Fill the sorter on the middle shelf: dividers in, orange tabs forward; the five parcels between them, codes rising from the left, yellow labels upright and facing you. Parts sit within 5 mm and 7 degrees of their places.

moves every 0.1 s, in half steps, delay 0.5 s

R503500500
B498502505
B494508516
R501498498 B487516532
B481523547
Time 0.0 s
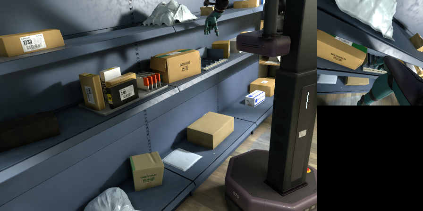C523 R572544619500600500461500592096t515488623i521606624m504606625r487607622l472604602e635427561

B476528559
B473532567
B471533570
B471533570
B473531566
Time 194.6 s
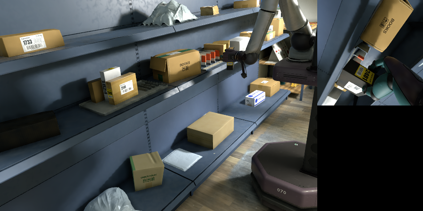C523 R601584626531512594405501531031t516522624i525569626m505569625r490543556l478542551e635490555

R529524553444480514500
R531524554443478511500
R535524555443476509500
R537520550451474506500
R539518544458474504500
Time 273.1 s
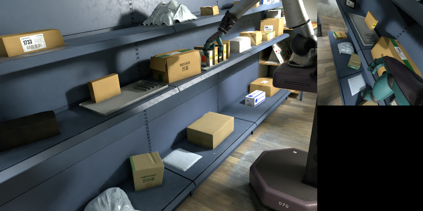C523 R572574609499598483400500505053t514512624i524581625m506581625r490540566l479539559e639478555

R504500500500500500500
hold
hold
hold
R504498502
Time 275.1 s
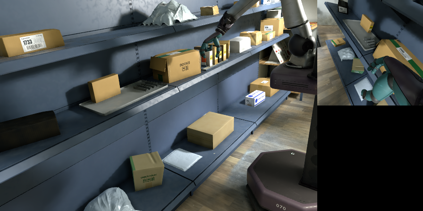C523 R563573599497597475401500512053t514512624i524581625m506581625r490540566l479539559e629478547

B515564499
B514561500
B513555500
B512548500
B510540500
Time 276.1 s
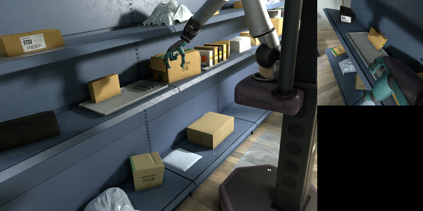C523 R510573564497597475401500512053t514512624i524581625m506581625r490540566l479539559e577478512

hold
hold
hold
hold
R494504500493504501500
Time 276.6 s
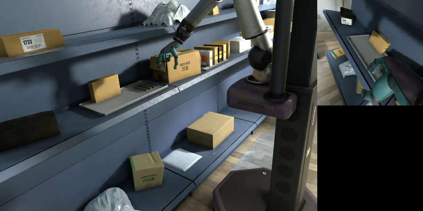C523 R505573560497597475401500512053t514512624i524581625m506581625r490540566l479539559e573478509

R482508501484510502500
R465518501472518504500
R451522503464526509500
R442528504456530512500
R436532504453532515500
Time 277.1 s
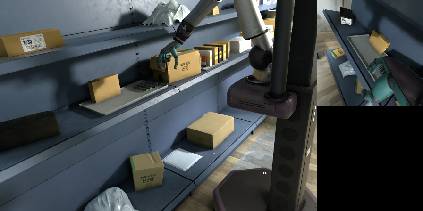C523 R504574560496597474401500513053t514512624i524581625m506581625r490540566l479539559e573478510

R430532506450534516500
R425532508448534520500
R417528511450532522500
R411524515449530524500
R405512519452530528500
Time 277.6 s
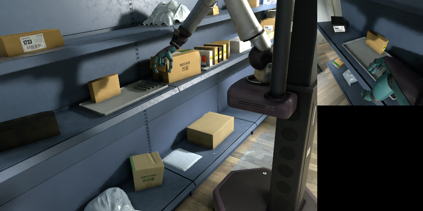C523 R494578559486587453404500529053t514512624i524581625m506581625r490540566l479539559e561484515

R399502523454528528500
R391486528455528529500
R382474533457526530500
R376464537459524531500e460560540
R375462541461522531500e458564539
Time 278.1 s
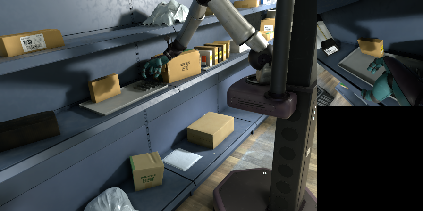C523 R476583561462563432413500549053t514512624i524581625m506581625r490540566l479539559e549494525

R378462549460520533500e459574546
R383464558460516533500e463582554
R399468566463510532500e468592562
R415472569468504530500
R440478562475502524500
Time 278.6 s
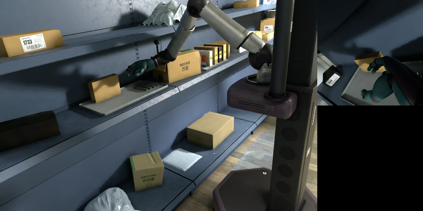C523 R451577568440531426422500563053t514512624i524581625m506581625r490540566l479539559e541505535

R460484550482500518500
hold
R492494514495500507500
hold
hold
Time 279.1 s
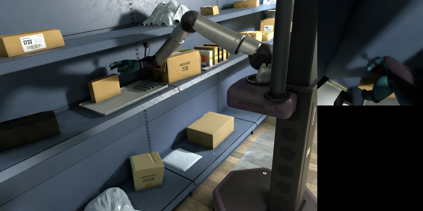C523 R430571580433500426426500567053t514512624i524581625m506581625r490540566l479539559e535523546

hold
hold
hold
R502496501
R500496500
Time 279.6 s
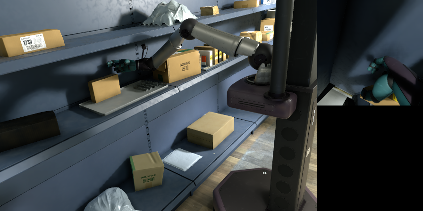C523 R427569584433493426426500567053t514512624i524581625m506581625r490540566l479539559e534528550

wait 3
R507510499504500495500
R507522499508500490500
R506534496512500488500
R502540494514500486500
R499544493517500485500
R496546494517500485500
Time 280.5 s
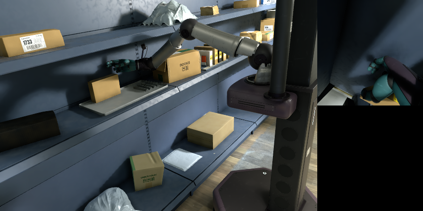C523 R427569584433494426426500567053t514512624i524581625m506581625r490540566l479539559e534528550

R496546494518500484500
R497546492518500484500
R497546492518500484500
R497546492517500485500
R496546494517500485500
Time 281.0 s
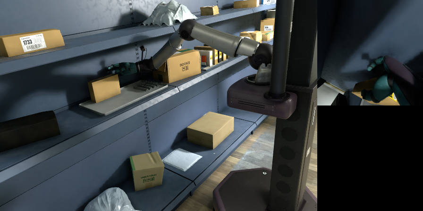C523 R427578583433507426426500567053t514512624i524581625m506581625r490540566l479539559e533529548

R497544492517500485500
R497540492516502487500
R498534495514502488500
R500522496
hold
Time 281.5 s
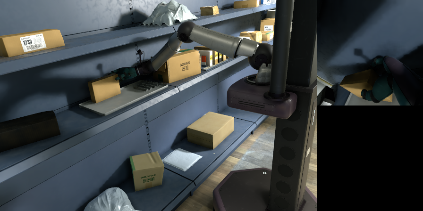C523 R426589582435523428426500567053t514512624i524581625m506581625r490540566l479539559e530531546

hold
hold
hold
Rt501505500i500495500m500496500
hold
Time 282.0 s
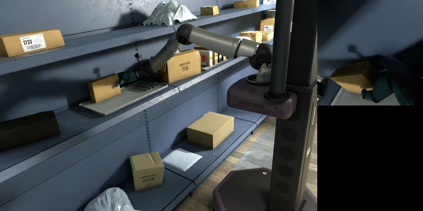C523 R425595581436534431427500568053t514512624i524581625m506581625r490540566l479539559e529532544

Rt500505500i500495500m500496500
Rt500504500i500495500m500496500
Rt500504500i500495500m500496500
Ri500495500m500496500
Rt500504500i500501500m500499500
Rt501512498i499494499m500495499r500500499l500500499
Rt502526493i498487497m500489496r500500497l500500498
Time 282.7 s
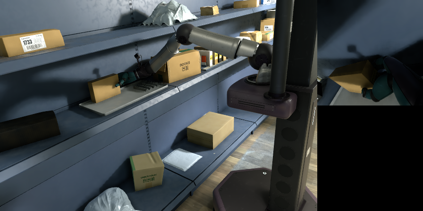C523 R425596581436534431427500568044t515517624i524576625m506576625r490540566l479539559e529532544

Rt503536487i498479494m500482493l501500497
Rr500500497
Rt504535487i498478494m499481494r500500497l501501497
Rr500500497
Ri498479494r500500497l500500498
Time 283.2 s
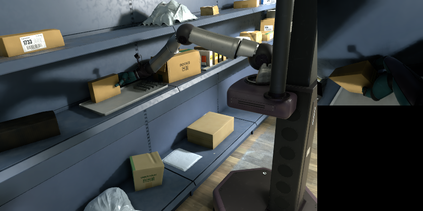C523 R425596581436534431427500568038t515521624i524574626m506574625r490540565l479539559e529532544

Rr500500497l500500498
hold
hold
R504488502493500506500t503536487r499501498l500501498
R504478502489500511500
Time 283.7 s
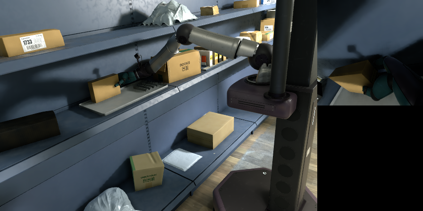C523 R425596581436534431427500568036t515522624i524572625m506573625r491540560l479540555e529532544

R504468500486500514500
R509466495486500514500
R521466487489500511500t505536487r500502499l500501499e505478493
R536470480493504506500
R559476477497508503500
R583480478500516500500
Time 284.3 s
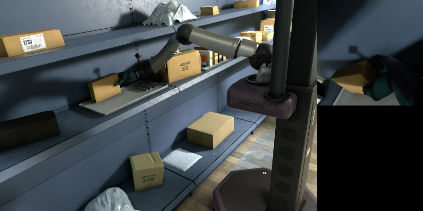C523 R425593581435528430427500568036t514522624i524572625m506573625r490540557l479541552e530532545

R608484484500520500500
R630486489501520498500
R642486496501518498500e542424476
R646486502501518498500
R649486506500516500500
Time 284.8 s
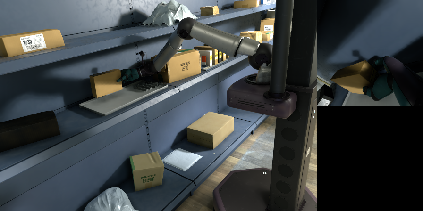C523 R433588577431523431430501571036t514522624i524572625m506573625r490542556l478542551e532523541

R648486507500514500500
R650488510500514500500
R649488512500512500500e540460508
R648488514500512500500e538466512
R649486516500512500500t506536487r500501500e537470515
